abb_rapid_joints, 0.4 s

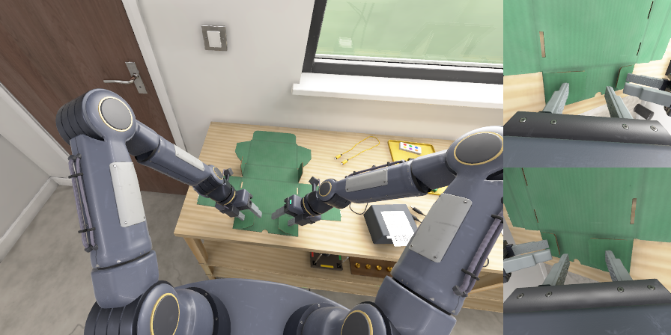R joints 17 51 18 116 -6 15 2, 398 -61 40, 0 54 -84, -2 -84 -54, 60. L joints 7 51 8 114 21 17 -23, 401 52 38, -2 -54 -84, -2 -84 54, 60. Torso joints 559. Base. Head 6 52. Camera 48 8 765, 61 6 -79, 11 -99 0
T_ROB_R: MoveAbsJ [16.6,51.4,18.1,116.2,-6.0,14.7,1.8], vmax, fine, tool0;
T_ROB_R: g_MoveTo 59.7;
T_ROB_L: MoveAbsJ [6.6,51.1,8.0,114.2,21.3,17.3,-23.3], vmax, fine, tool0;
T_ROB_L: g_MoveTo 60.1;
Set_torso [558.8];
Set_base [0.0,0.0,0.0];
Set_head [6.1,52.1];

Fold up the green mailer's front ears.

T_ROB_R: MoveAbsJ [13.7,48.9,16.3,116.7,-5.5,15.7,3.5], vmax, fine, tool0;
T_ROB_R: g_MoveTo 59.6;
T_ROB_L: MoveAbsJ [2.8,48.6,5.3,115.2,21.0,17.9,-20.9], vmax, fine, tool0;
T_ROB_L: g_MoveTo 60.2;
Set_head [6.0,52.1];
